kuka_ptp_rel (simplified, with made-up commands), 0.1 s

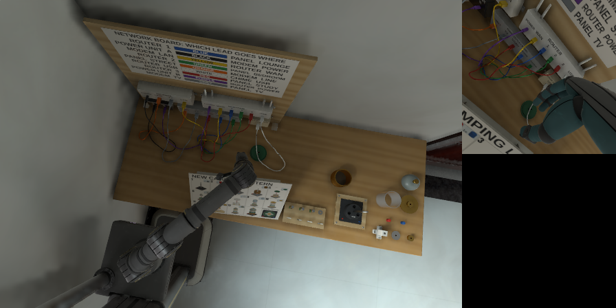R joints 45 36 6 53 13 75 -45, 481 -311 316, -24 0 -97, 97 5 -24, 35, tips 13 15 105, 18 63 105, 3 64 105. Torso joints 572. Base. Camera 324 -296 1356, 19 2 -98, 18 -98 1

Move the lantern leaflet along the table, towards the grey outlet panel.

PTP_REL {A1 0.39, A2 -1.12, A3 -0.19, A4 3.74, A5 -0.21, A6 -2.39, A7 -1.12}
GRIP(35.5)
